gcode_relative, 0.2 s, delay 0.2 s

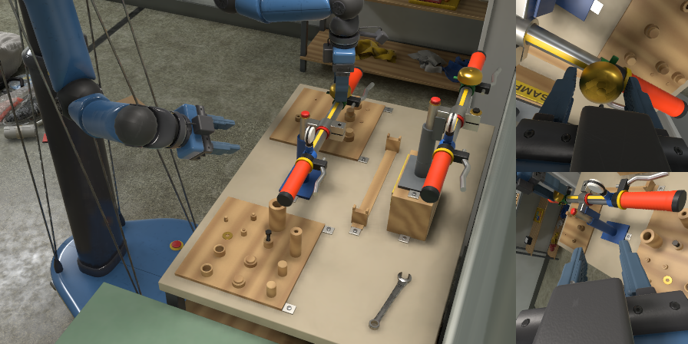R 519 -262 288, 43 75 -50, 51 -66 -55, 42. L 635 110 212, 1 0 -100, -35 94 0, 60. Base. Camera 1016 -1218 1088, -32 70 -64, 91 40 -1

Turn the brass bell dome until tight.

T2 G91 G1 X0.3 Y-0.3 Z0.3 A0.1 B0.0 C24.2 S60.5
